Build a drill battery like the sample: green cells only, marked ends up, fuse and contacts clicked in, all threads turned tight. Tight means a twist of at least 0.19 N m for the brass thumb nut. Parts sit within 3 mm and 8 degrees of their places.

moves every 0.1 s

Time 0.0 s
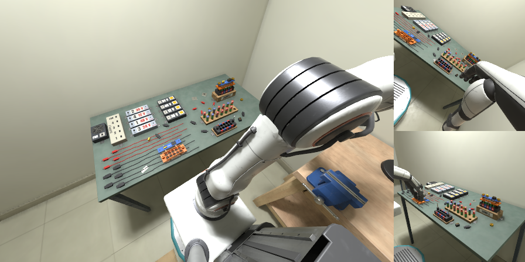C553 R616617343500600500445500584136t521485675i530648677m506649678r482650673l460647646e543534283

R499499500
Ri499500500m500498500
Ri497500500m500473498r500485502l500497502
Ri494500500m501437479r501441491l502469509
Ri493500499m502424446r502417458l509424494
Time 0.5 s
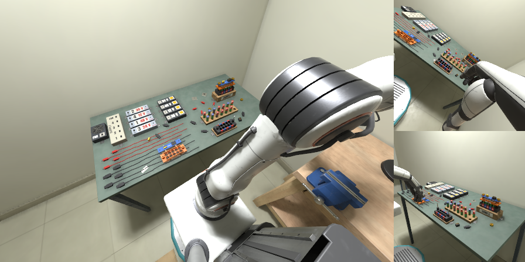C553 R616617343500600500445500584126t521485675i526648677m506614673r482624674l461637651e543534283

Rm503447440r503432425l510415454
Rm502479459r502471436l506448436
Rm501496485r501495468l501487452
Rm500499491l500502483
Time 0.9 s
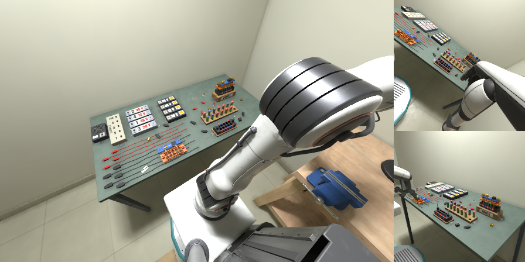C553 R616617343500600500445500584097t521484675i522643678m509562612r485557597l469553593e543534283

Rm500500493r501500497l501500495
Rl501500497 B497497500
Rl501500497 B488490500
B476480500
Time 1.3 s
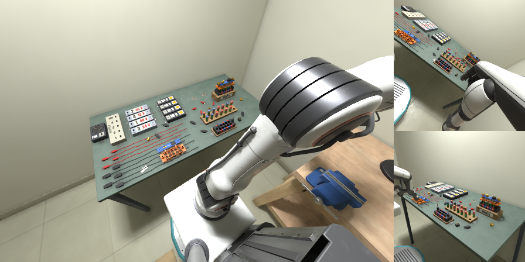C553 R614617344500600500446500584097t521484675i522643678m509562605r486557594l470554587e541534285

Rl500501498 B465471500
B459465500
B457463500
B457463500
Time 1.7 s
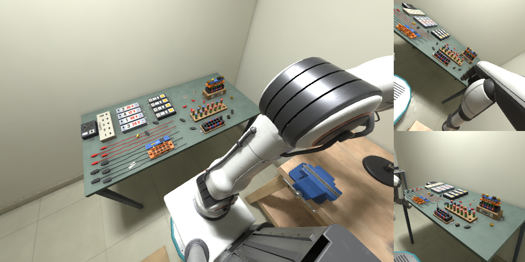C554 R610617344500600500446500584097t521484675i522643678m509562605r486557594l470555585e540534285

R499500500 B462468500
B469474501
B480484501
B492494500
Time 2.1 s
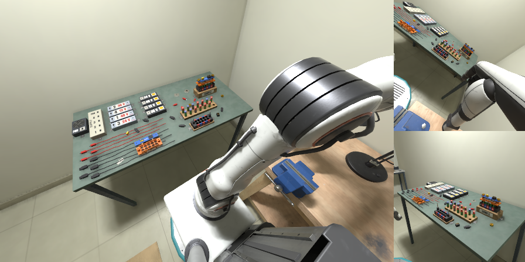C553 R610614345499600501446499584097t521484675i522643678m509562605r486557594l470555585e537531287

hold
hold
hold
hold
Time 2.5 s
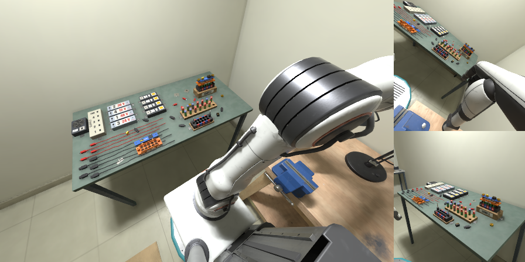C553 R611614345500600500446500584097t521484675i522643678m509562605r486557594l470555585e538531287

hold
hold
R491499509500499500500t500503501i500499500
R482499519500497500500t500508501i500493500
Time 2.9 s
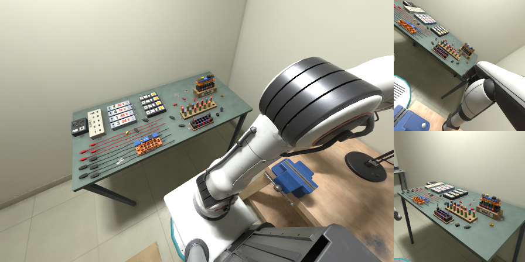C553 R609614346499600501446499584096t521485675i522641678m509562605r486557594l470555585e537531287

R474499529500496500500t500511501i500492499
R469499535500496500500t500512500i500492499
R466498538501495500500t500512500i500491499
R466498539501495500500t500513500i500488500
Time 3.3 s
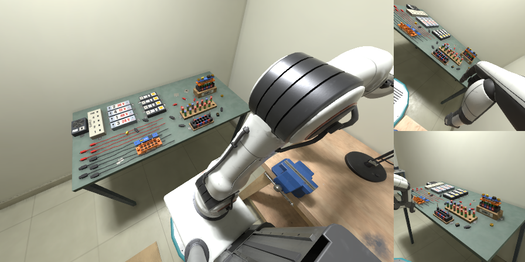C553 R597614361499600500440500580074t522500676i522630678m509562605r486557594l470555585e533530289

R466498539501495500500t500513500i500487500
R465498539502495500500t500512500i500487500
R465498539502494500500t500511500i500488500
R465499539502495501500t500510500i500488500
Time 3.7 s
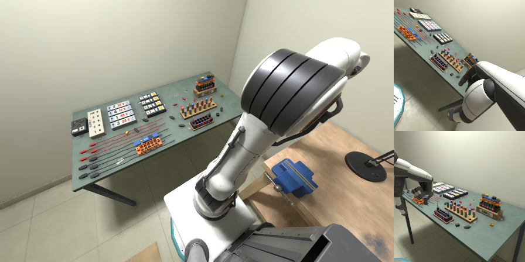C553 R582613377500600500434500575050t522516677i522613678m509562605r486557594l470555585e531530292

R466499540501495501500t500510500i500488500
R465498540501495501500t500510500i500488500
R465498539502495501500t500510500i500496500
R466499538502495501500t499510500i499496500
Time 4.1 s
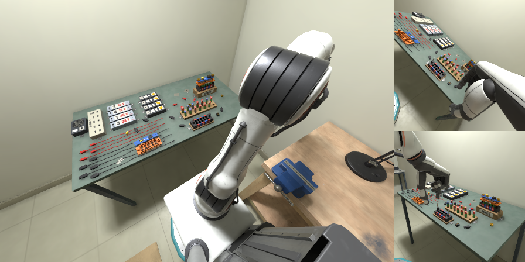C553 R568613394499600500428499570031t522529677i522599678m509562605r486557594l470555585e531531297

R466499539502495500500t500503499i500495499
R466499540502495500500t501515497i502480496m500500497r499501497l501501497
R466498539502495501500t500503500i499499500m500500501r499500500l501500500
R466498539502495501500t500509499i500494499m500500499r500500499l500500499
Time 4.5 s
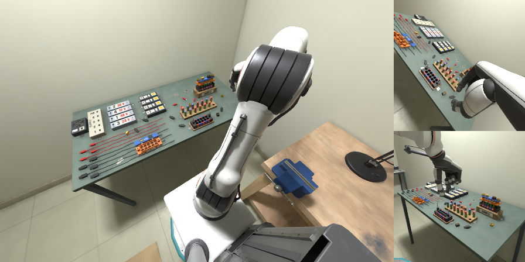C553 R553613411499600500423499564013t522541675i523588676m509561604r486557592l470556583e531534306

R466499539502495501500t499496502i498509502m500500502r500500502l500500501
R466499539502495501500
R466499538502495501500t500495501i499506501
R466498538502495500500
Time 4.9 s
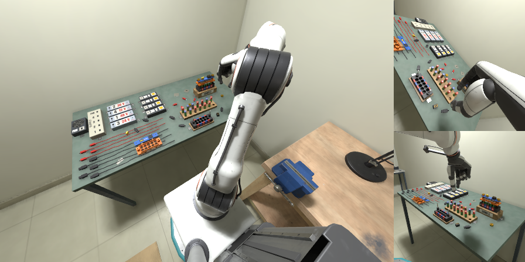C553 R538613428498600500418498557020t521537677i521596678m509562605r486557594l470556584e531539318

R467498538502495500500
R468498538502495501500
R472499533502496501500
R478499525502497501500
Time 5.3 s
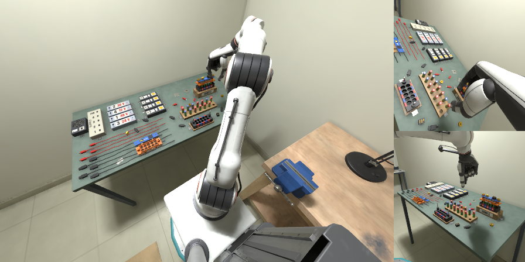C553 R525612444498600500414498551021t521536677i521596678m509562606r486557594l470556584e530547331

R488499513
hold
hold
R500498499501500500500
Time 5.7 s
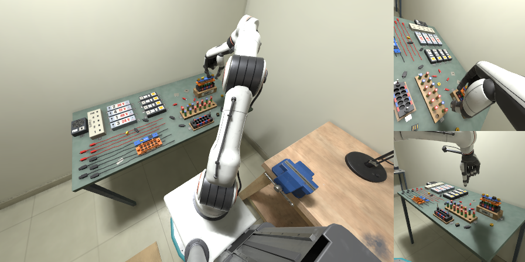C553 R521612447497600501414497550021t521536677i521596678m509562606r486557594l470556584e529549334

R500499499
hold
R500502498e500503500
R500508498e500509500
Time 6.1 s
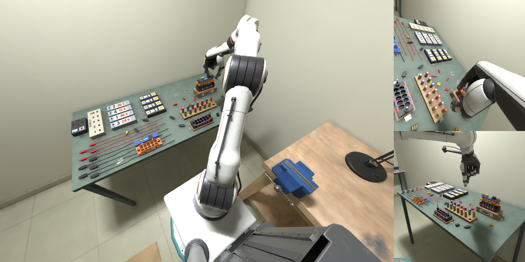C553 R521612448497600502413497550021t521536677i521596678m509562606r486557594l470556584e529549334

R500515498e500516500
R500519499e500521501
R499524499e500522501
R499525499e500521500
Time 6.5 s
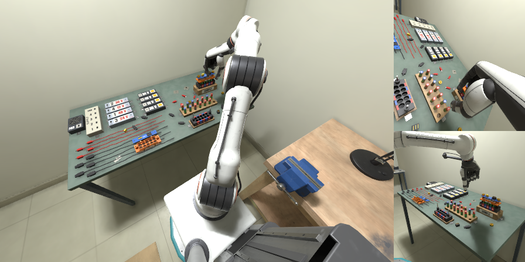C553 R524612447497600502414497550021t521536677i521596678m509562606r486557594l470556584e532549334

R500522498e500521500
R500520498e500521500
R500519499e500521500
R500520499e500521501
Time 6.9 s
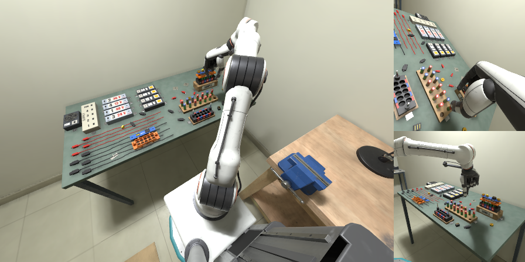C553 R522617449497600502413497550021t521536677i521596678m509562606r486557594l470556584e531552336

R500519499e500521500
R500519498e500521500
R499519498e500521500
R499520498e500522500
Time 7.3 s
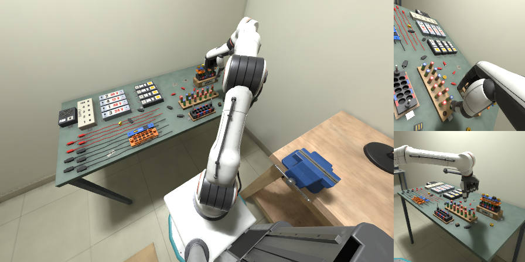C554 R522616446497600502413497549021t521536677i521596678m509562606r486557594l470556584e531551333

R500521499e500522501
R500519499e500521501
R500517499e500521500
R500512499e500521500
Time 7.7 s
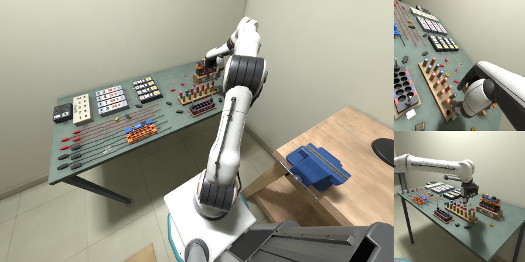C554 R521611448497600502413497550021t521536677i521596678m509562606r486557594l470556584e530547335

R500506498e500513500
hold
hold
hold
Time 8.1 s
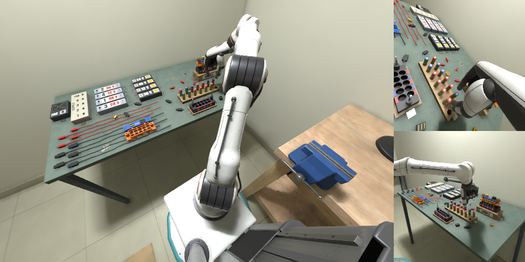C553 R526612446497600502414497551021t521536677i521596678m509562606r486557594l470556584e532549333

hold
R499500499
R499504499
R500512499
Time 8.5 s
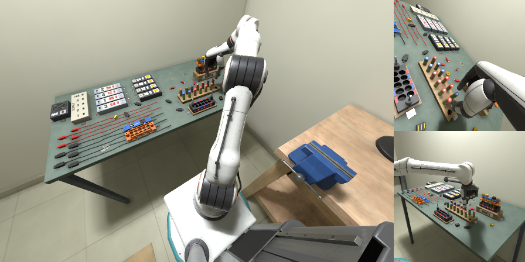C553 R526613446497600502414497551021t521536677i521596678m509562606r486557594l470556584e532550333

R500520498
R500525498
R499525498501500501500
R500521498
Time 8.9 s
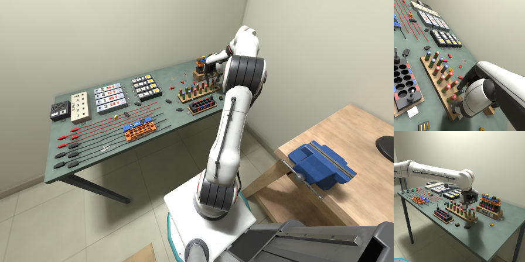C553 R526624446497600502414496551021t521536677i521596678m509562606r486557594l470556584e533550333

R500513498
R500504499
hold
Ri500501500m499500500
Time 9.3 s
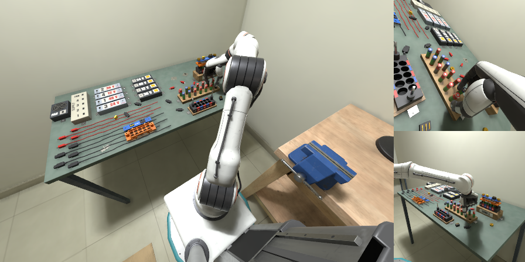C553 R526627446496600502414496551021t521536677i521596678m509562606r486557594l470556584e533550333

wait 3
R499498498
hold
Ri501500500
hold
hold
R501499499t500505500i499497500
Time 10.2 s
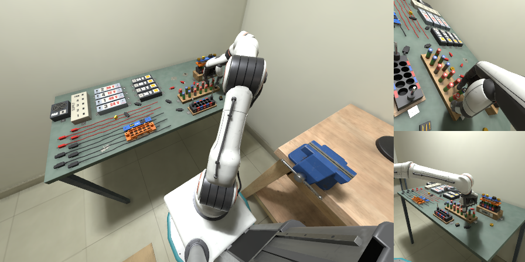C553 R526627446496600502414496551021t521536677i523596678m508562606r486557594l470556584e533550333

R501500499
R501500499t500505500i499496500
Rt500504500i500496500
Rt500504500i501496500
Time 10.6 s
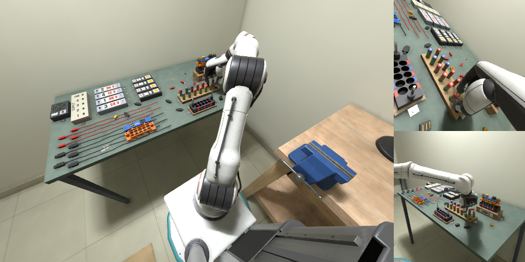C553 R526627446496600502414496551014t522542677i522593678m508561605r486557594l470556584e533550333

R500499499t500504500i501495500
Rt500504500i501495500
Rt500504500i500495500m499500500
Rt500504500i500495500
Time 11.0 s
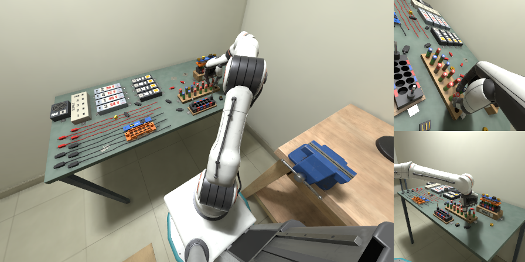C553 R526627446496600502414496551006t522547677i524587678m508561605r486557594l470556584e533550333

Rt499504500i500495500
Rt499500500i500499500
Rt500504498i500496498m501500499r500500499l501500499
Rt501508497i500492497m501500496r500500496l501500496
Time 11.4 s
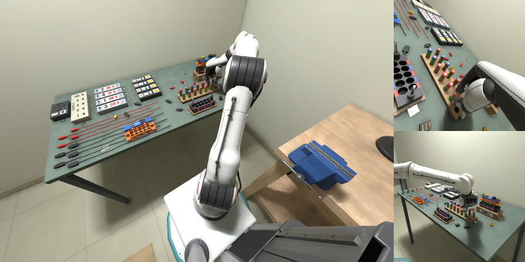C553 R526627446496600502414496551004t521548677i524584678m508562605r486557594l470556584e533550333

R500497499t501510497i500491497m501500495
R499486498m501500495r500500496l501501496
R498475494500501500500m501500495r500500496l501501496
R496471483500505499500m500500496r500501496
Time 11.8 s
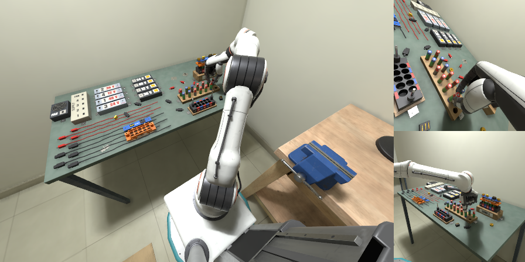C553 R526622445496600502415496552003t521549676i523583678m509562599r486557588l470557579e532549332

R493473470500510499500m500500496r500501496l500501497
R491476460500513500500m500500496r500501496l500501497
R490480456500515500500
R489483454500516500500m500500496r500501496l500501497
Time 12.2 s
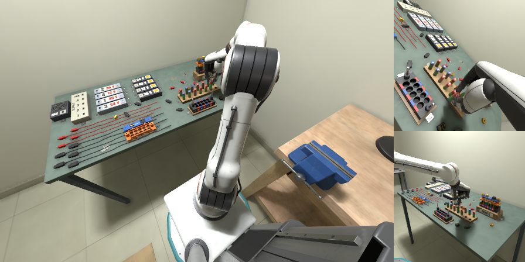C553 R523613430497600503426496567003t521549676i523583678m509562594r486558583l470558575e526536311

R489484456500515500500
R491494463499512500500m500501496r499502498l500501498
R494507474499507499500
R497517486
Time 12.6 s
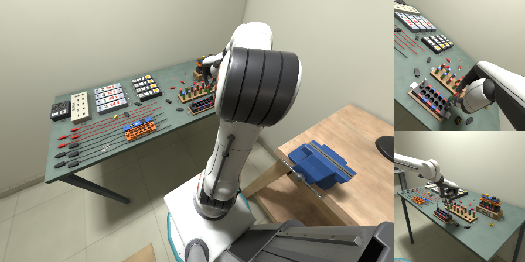C553 R519610416498600504439495579003t521549676i523584678m509563590r486559580l469559573e520529291

R499521495499500500500m500501499r500502499
R500515499
hold
R500500499
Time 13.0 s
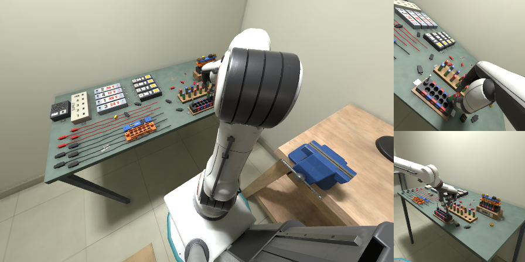C553 R519617413498600503439496579004t521549676i523584678m509564589r486561580l469559572e520529291

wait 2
R500499500
hold
R499501500
R498503500
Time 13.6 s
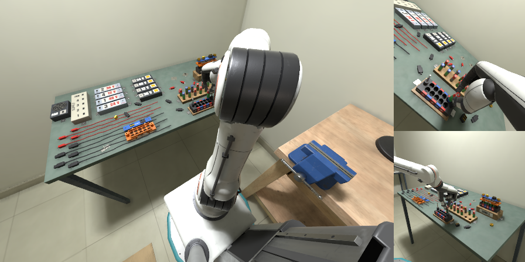C553 R518617414498600503439496579004t521549676i523584678m509564589r486561580l469559572e521529291

R498505500
R499505500
R500504500
R501504499
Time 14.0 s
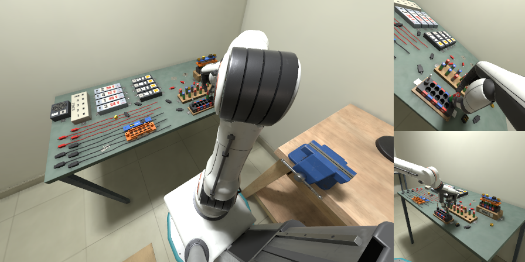C553 R518619414498600503439496579004t521549676i523584678m509564589r486561580l469559572e521530292

R501504499
R500504499
R499504499
R499504499
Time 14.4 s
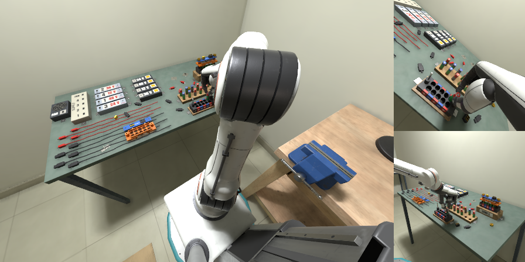C553 R518622414498600503439496579004t521549676i523584678m509564589r486561580l469559572e521530292

R500504500
R500505500
R500505499
R500504499
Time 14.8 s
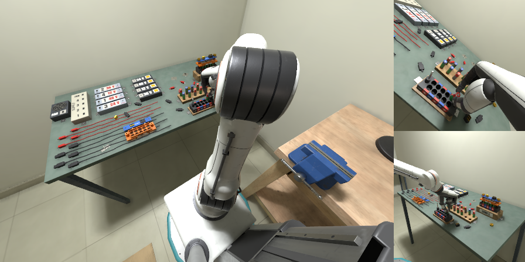C553 R518624414498600503439496579004t521549676i523584678m509564589r486561580l469559572e521530293

R500504499
R500504500
hold
hold
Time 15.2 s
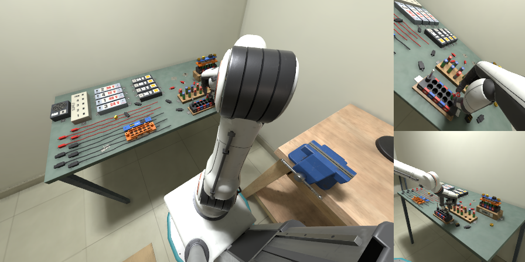C553 R518626414498600503439496579004t521549676i523584678m509564589r486561580l469559572e521530294

hold
R500498499t500506499i500495499
Rt500501500i500499500
Rt500499500i500501500
R500497499t500498500
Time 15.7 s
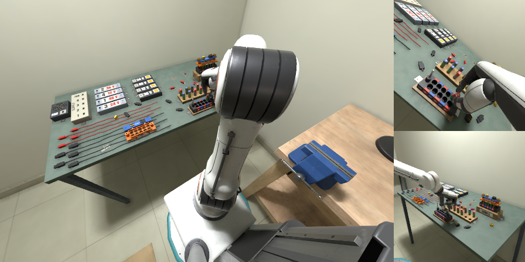C553 R518625414498600503439496579005t521548677i522585678m509564589r486561580l469559572e521530294

R500486499t500498500i500502500
R500474500t501498500i500503500
R500467501t500493500i499508500m500498504r500498503l501498503
R500468503t500491500i499509500m500499506r500496505l500499505
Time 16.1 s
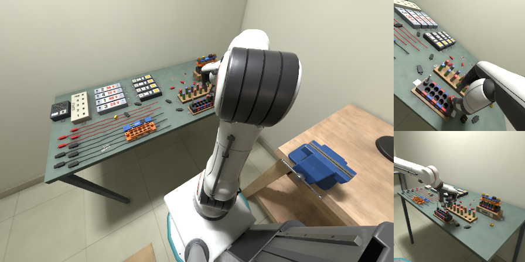C553 R518616414498600504439496579011t521544677i522589678m509563590r486560580l469559573e520529291

R501480512500497500500t500492500i499507500m499499511r500497509l501496506
R502494524500494500500m499499509r500500506l501498507
R503504538499490500500i500501500m500501506r500500504l501499506
R503507547500487500500m500500503r500500503
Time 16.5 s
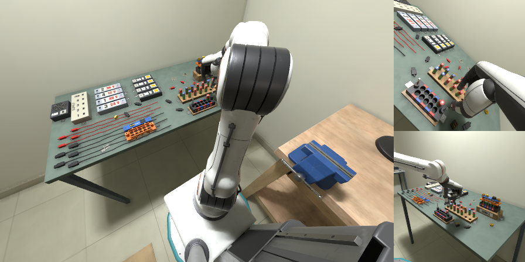C553 R519611424498600503433497574021t521537677i522597678m509562601r486558589l470555582e523532302

R503509550500486501500m500500503r500500503l500500503
R503508549500487501500m500500503r500500503
R503507544501488501500m500500503r500500503
R503506539502490500500
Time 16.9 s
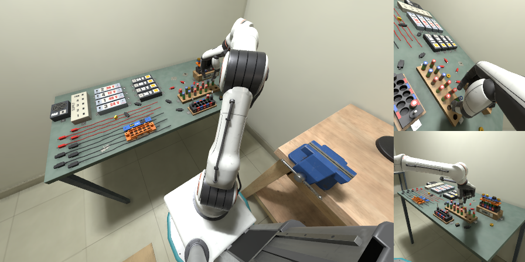C553 R520615445497600501419497559022t521536677i522597678m509562604r486557593l469555585e529546328

R503509531502492500500l501500500
R501517520501495500500
R500523510501498501500
R500524503
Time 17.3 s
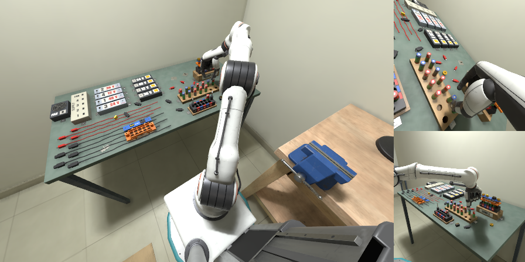C553 R521622455497600502414496551021t521536677i522597678m509562605r486558594l470555585e532557340

R501519499501500500500
R500509498
hold
hold
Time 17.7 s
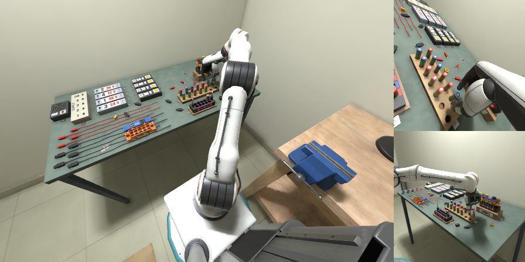C553 R521627455497600502414496551021t521536677i522597678m509562605r486558594l470555585e532557341

hold
R500500499t500505500i499495500
R500500500
Rt500505500i500494500
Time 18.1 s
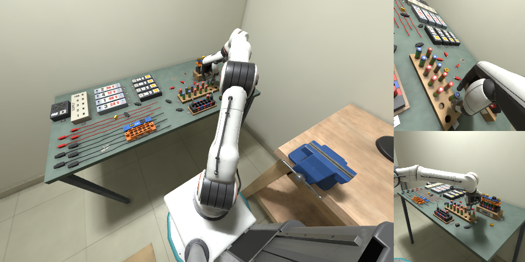C553 R521627455497600502414496551015t521541677i521593678m509562605r486558594l470555585e532557341

Rt500504500i501494500
Rt500504500i501494500
Rt500504500i500494500
Rt500504500i500494500
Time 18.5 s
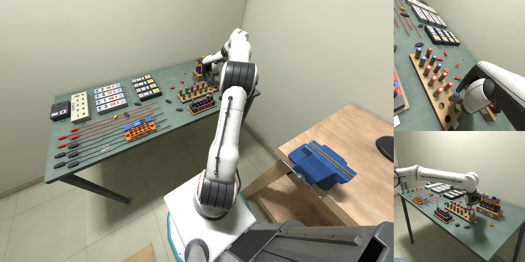C553 R521627455497600502414496551007t521546677i522585679m509562605r486558594l470555585e532557341

Rt500504500i501494500
Rt500504500
Rt500503499i500496498
Rt501506498i501492497m500500496r500500497l500501497
